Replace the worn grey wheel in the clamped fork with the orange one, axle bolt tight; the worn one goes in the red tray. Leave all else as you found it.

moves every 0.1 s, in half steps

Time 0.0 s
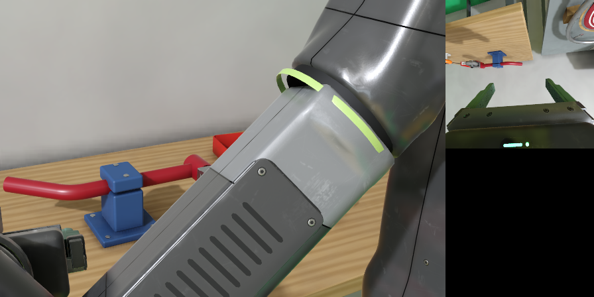C522 R454565352472540587405503468110e536484327

R501500502
B502496500
B505485500
B510470500
B515457500
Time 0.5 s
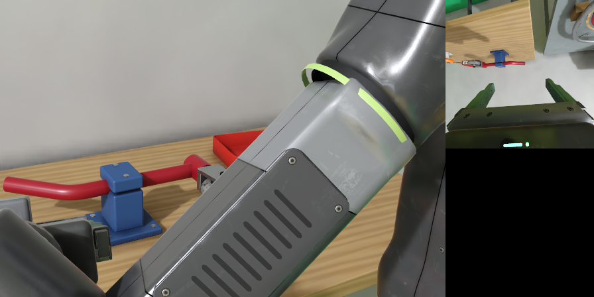C522 R460565358472540587405504468110e540484332

B519448500
B520445500
B519447500
B517453500
B513464500
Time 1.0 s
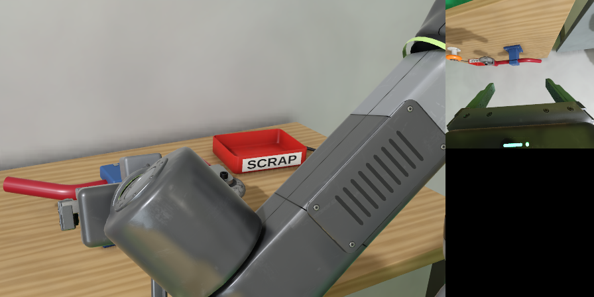C522 R480565380472540587405503468110e560484352

B508478500
hold
hold
hold
hold
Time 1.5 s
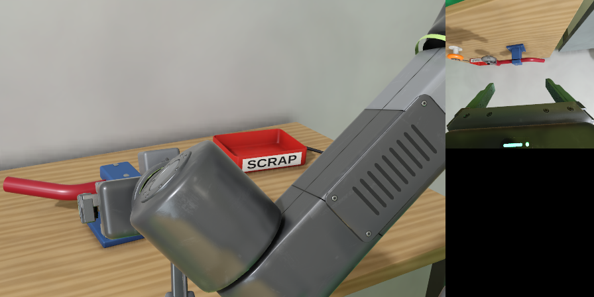C522 R482565382472540587405504468110e564484357

hold
hold
hold
R505502509496506500500
R512504521494512501500
R523508542489522501500
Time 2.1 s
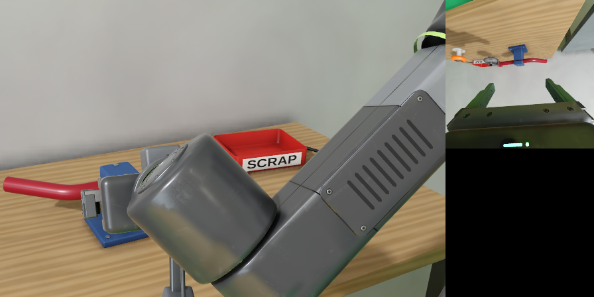C522 R483566384476542587404503472110e564484357

R537512562485534502500
R547516584483544503500
R555520598483550503496
R561520606483556503500
R562520607483558503486
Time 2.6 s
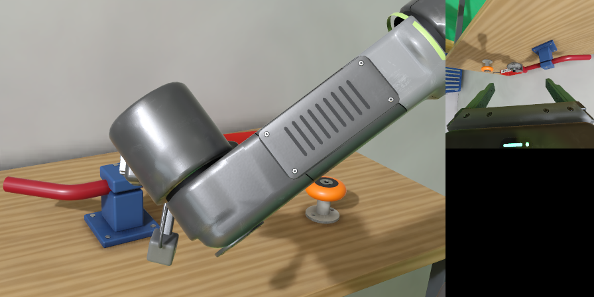C522 R496570406510555583401499512106e563484361

R561522606484558504500
R560522604485560506492
R560520604488560507500
R558520605489560509491
R557520603488558511500
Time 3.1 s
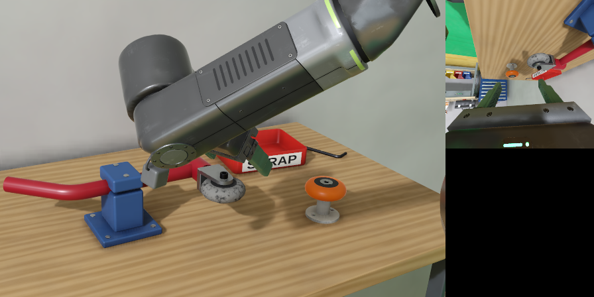C522 R511576434546567559422499562079e554486370

R555522602489556513492
R552522602493556516500
R552522602494554515491
R552522602495550516500
R550522602496548518492
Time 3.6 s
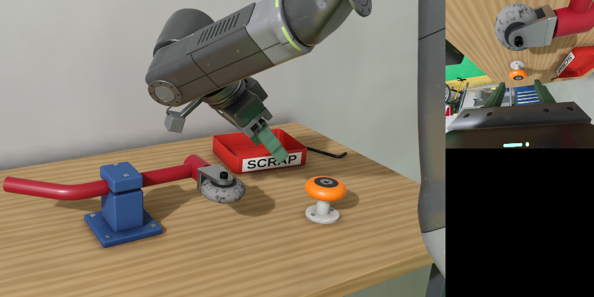C522 R525582461557578526461497592062e546491388

R549522603497546520500
R547522604498544522491
R547522604500542521500
R545522605503540521490
R544524604504536523500
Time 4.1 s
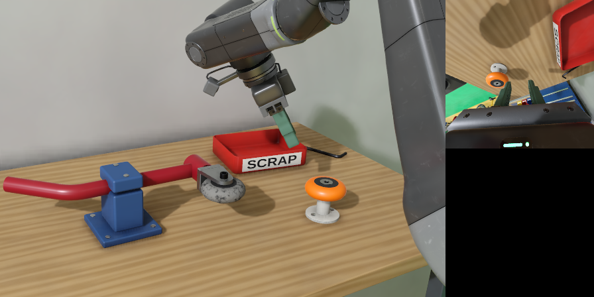C522 R537588489547588503502496600035e545500411

R544522604504534523495
R545524605506534524500
R543524606508532523500
R542524607509528525500
R541526606509526525500
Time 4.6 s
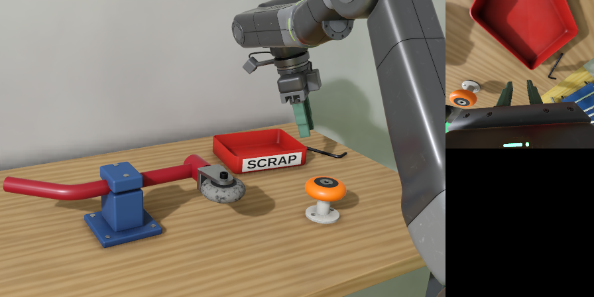C522 R548595518526597496533495594030e551512433

R539528602510526526500
R535526595510524526500
R529524577508518523500
R520522556506514519500
R510514531503510514500
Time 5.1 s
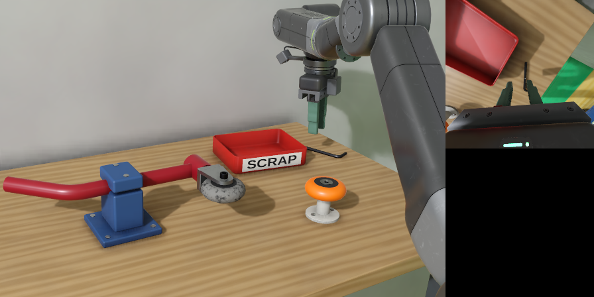C522 R557602541504600499552499586030e559528450

R503506514502506508500
R502502503
hold
hold
hold
hold
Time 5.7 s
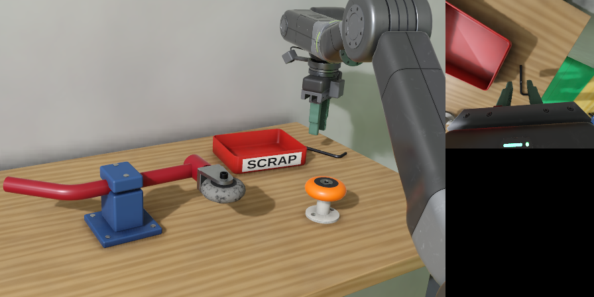C522 R557604543500600500554500584030e560529451

hold
hold
R497496495
hold
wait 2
R502506499500502500500
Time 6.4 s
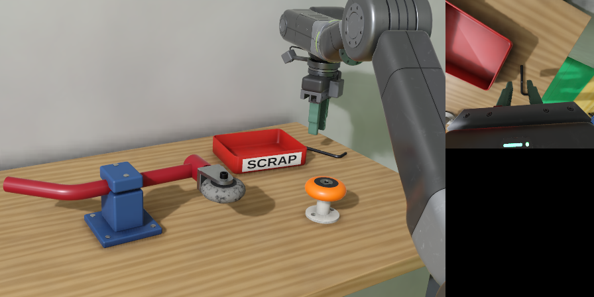C522 R557603542500600500554500584030e560529451

R502516499500504500500
R501532502500506500500
R501542502500510500500
R501544502500510500500
R501536502501506502500
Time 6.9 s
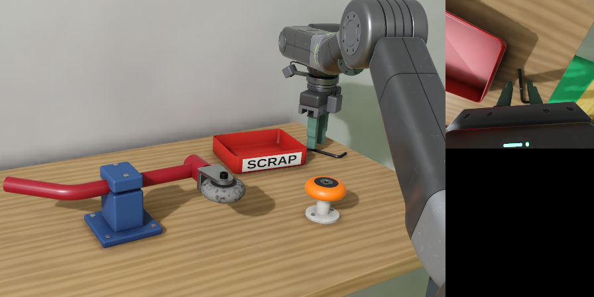C522 R557613543500600500560500580030e560532453

R500524500
R501512497
R499504498
R499500498
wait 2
R499498498500500500470
hold
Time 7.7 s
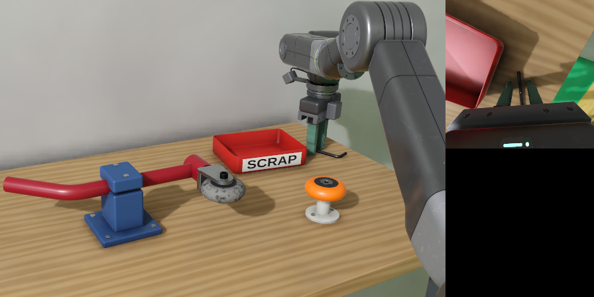C522 R558616544500600500560500580030e560533454

hold
hold
hold
hold
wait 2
R501492497
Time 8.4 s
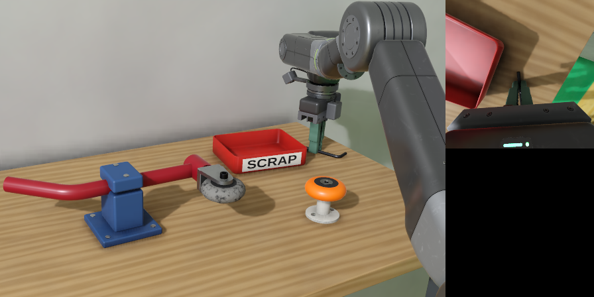C522 R557616544500600500560500580006e560533454

R501482497502500499500
R498464497504500500500
R496446493505500502500
R493426488510500506500
R487410480510500510500
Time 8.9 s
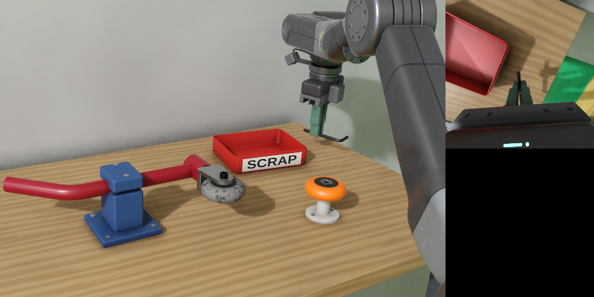C522 R556603542497600506560497580006e561527449

R479398466509500520500
R470396455509500532500
R463398443506502544500
R455404431503504551500
R450410423502504556500
